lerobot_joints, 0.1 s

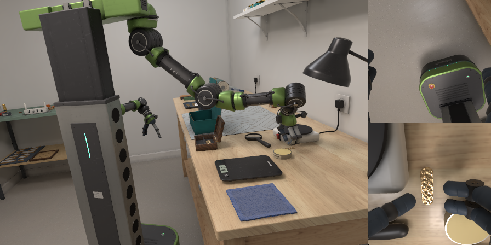R joints 99 42 53 38 -111 63, 56 -830 890, 4 -9 -100, -91 -42 0, 30, tips 0 -24 130, 12 23 131, -12 23 131. L joints -15 22 65 40 -92 81, 554 23 757, 2 -1 -100, -39 -92 0, 126, tips 0 75 145, 12 -74 147, -12 -74 147. Torso joints 629. Base. Camera -1045 -690 1323, 92 27 -28, 25 -96 -10
{"right_j1.pos": 99.2, "right_j2.pos": 42.3, "right_j3.pos": 53.1, "right_j4.pos": 38.5, "right_j5.pos": -111.3, "right_j6.pos": 63.5, "right_grip.pos": 24, "right_thumb_x.pos": 0.0, "right_thumb_y.pos": -24.0, "right_thumb_z.pos": 129.6, "right_index_x.pos": 11.5, "right_index_y.pos": 23.0, "right_index_z.pos": 131.1, "right_middle_x.pos": -11.5, "right_middle_y.pos": 23.4, "right_middle_z.pos": 131.0, "left_j1.pos": -14.6, "left_j2.pos": 21.7, "left_j3.pos": 65.3, "left_j4.pos": 39.7, "left_j5.pos": -92.0, "left_j6.pos": 81.2, "left_grip.pos": 100, "left_thumb_x.pos": 0.0, "left_thumb_y.pos": 75.1, "left_thumb_z.pos": 145.4, "left_index_x.pos": 11.5, "left_index_y.pos": -74.1, "left_index_z.pos": 146.5, "left_middle_x.pos": -11.5, "left_middle_y.pos": -74.1, "left_middle_z.pos": 146.5, "t1.pos": 629.3, "forward.pos": 0.0, "left.pos": 0.0, "turn_left.pos": 0.0}

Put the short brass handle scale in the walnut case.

{"right_j1.pos": 99.1, "right_j2.pos": 49.8, "right_j3.pos": 36.6, "right_j4.pos": 37.7, "right_j5.pos": -109.6, "right_j6.pos": 61.8, "right_grip.pos": 24, "right_thumb_x.pos": 0.0, "right_thumb_y.pos": -24.1, "right_thumb_z.pos": 129.8, "right_index_x.pos": 11.5, "right_index_y.pos": 23.2, "right_index_z.pos": 131.2, "right_middle_x.pos": -11.5, "right_middle_y.pos": 23.0, "right_middle_z.pos": 130.3, "left_j1.pos": -14.6, "left_j2.pos": 21.7, "left_j3.pos": 65.3, "left_j4.pos": 39.7, "left_j5.pos": -92.0, "left_j6.pos": 81.2, "left_grip.pos": 100, "left_thumb_x.pos": 0.0, "left_thumb_y.pos": 75.2, "left_thumb_z.pos": 145.4, "left_index_x.pos": 11.5, "left_index_y.pos": -74.1, "left_index_z.pos": 146.5, "left_middle_x.pos": -11.5, "left_middle_y.pos": -74.1, "left_middle_z.pos": 146.5, "t1.pos": 629.2, "forward.pos": 0.1, "left.pos": 0.2, "turn_left.pos": 0.0}
